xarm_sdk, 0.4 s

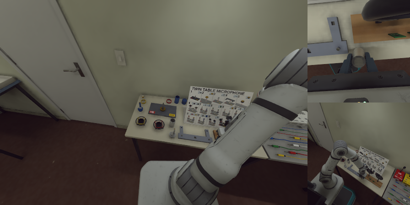R 306 -295 54, 0 -1 -100, -16 -99 1, 31. Base. Camera 4 150 734, 69 0 -72, 1 -100 0
arm.set_servo_cartesian([305.5, -294.9, 53.7, 179.7, -0.3, -8.9])
arm.set_gripper_position(242)
base.move(0.0, 0.0, 0.0)

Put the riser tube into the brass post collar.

arm.set_servo_cartesian([355.0, -215.1, 93.1, 179.9, -0.2, -8.1])
arm.set_gripper_position(205)
base.move(0.2, 0.0, 0.0)
